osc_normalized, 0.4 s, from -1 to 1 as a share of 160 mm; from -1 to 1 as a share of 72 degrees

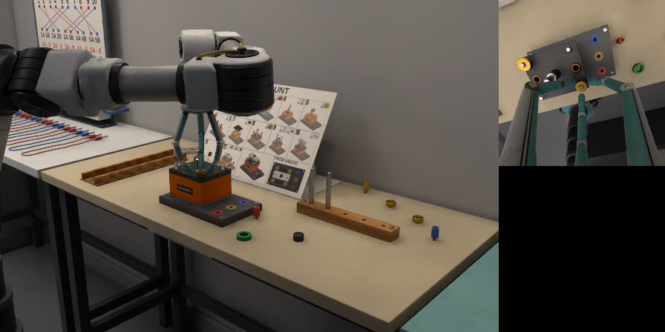R 354 -390 116, 0 0 -100, -96 -28 0, 31, tips 0 -22 199, 19 11 200, -19 11 200. Base. Camera -829 -868 532, 91 27 -31, 28 -96 -1

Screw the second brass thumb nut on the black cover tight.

[0.005, -0.002, 0.000, 0.001, 0.000, 0.635, 0.64, 0.000, 0.000, 0.000, 0.000, 0.000, 0.000, 0.000, 0.000, 0.000, 0.000, 0.000, 0.000]
